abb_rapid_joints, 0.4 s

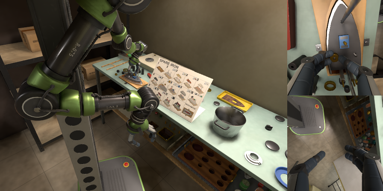R joints -3 -48 130 0 -104 1, 162 -216 152, 31 1 -95, 95 4 31, 49, tips 0 -34 146, 12 32 147, -12 32 147. L joints 49 21 53 -23 -106 -36, 333 572 55, 1 0 -100, -97 -22 -1, 12, tips 0 16 144, 12 -12 146, -12 -15 146. Torso joints 827. Base. Camera -28 -694 775, 28 76 -59, 95 -31 4
T_ROB_R: MoveAbsJ [-2.9,-48.2,130.2,0.2,-104.1,0.7], vmax, fine, tool0;
T_ROB_R: g_MoveTo 49.3;
T_ROB_R: Set_thumb [0.0,-33.9,145.8];
T_ROB_R: Set_index [11.5,32.5,146.7];
T_ROB_R: Set_middle [-11.5,32.5,146.7];
T_ROB_L: MoveAbsJ [49.1,20.7,53.1,-22.7,-106.1,-36.3], vmax, fine, tool0;
T_ROB_L: g_MoveTo 12.3;
T_ROB_L: Set_thumb [0.0,16.0,144.1];
T_ROB_L: Set_index [11.5,-12.3,146.2];
T_ROB_L: Set_middle [-11.5,-14.5,145.8];
Set_torso [827.0];
Set_base [0.0,0.0,0.0];

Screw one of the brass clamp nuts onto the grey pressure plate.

T_ROB_R: MoveAbsJ [-3.1,-48.2,130.2,0.2,-104.1,0.8], vmax, fine, tool0;
T_ROB_R: g_MoveTo 49.5;
T_ROB_R: Set_thumb [0.0,-34.2,145.9];
T_ROB_R: Set_index [11.5,32.8,146.7];
T_ROB_R: Set_middle [-11.5,32.8,146.7];
T_ROB_L: MoveAbsJ [48.3,19.4,55.1,-26.0,-104.2,-42.1], vmax, fine, tool0;
T_ROB_L: g_MoveTo 16.1;
T_ROB_L: Set_thumb [0.0,18.4,144.3];
T_ROB_L: Set_index [11.5,-14.8,146.4];
T_ROB_L: Set_middle [-11.5,-17.9,146.1];
Set_base [-0.1,0.1,0.0];
